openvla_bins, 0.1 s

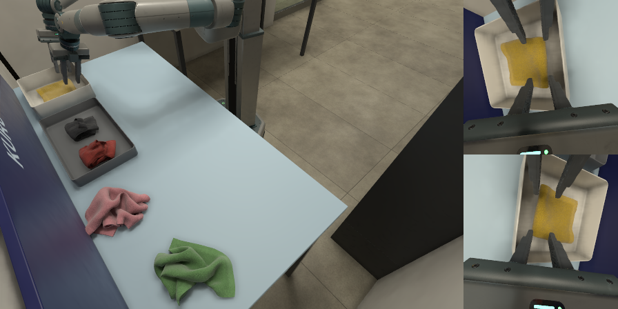R -768 -386 1175, -11 86 50, -71 28 -64, 37. L -698 -324 1124, -38 61 69, 71 -28 64, 37. Base. Camera 765, 0 -62 -79

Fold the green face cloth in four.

128 124 125 129 129 127 74 130 125 124 128 129 128 73 128 128 128
